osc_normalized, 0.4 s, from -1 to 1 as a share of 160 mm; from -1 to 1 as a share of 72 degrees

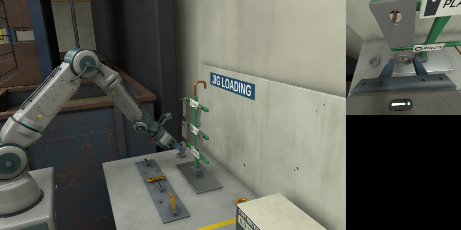R 707 152 123, 75 -3 -66, -4 -100 0, 53. Base. Camera 274 -911 639, 34 89 -30, 93 -37 -5

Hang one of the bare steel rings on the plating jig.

[0.077, -0.005, -0.063, -0.001, 0.002, 0.000, 0.23, 0.000, 0.000, 0.000]
